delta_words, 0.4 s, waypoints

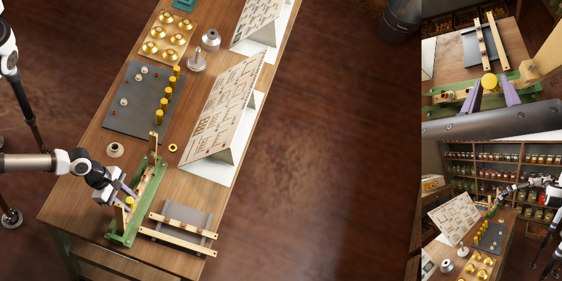R -75 1500 590, 62 75 -22, -33 0 -94, 35. Base. Camera 2404, 10 87 48, 99 -12 0

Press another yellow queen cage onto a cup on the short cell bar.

R left 21 up 12 away 7 tipaway 0 B500500500
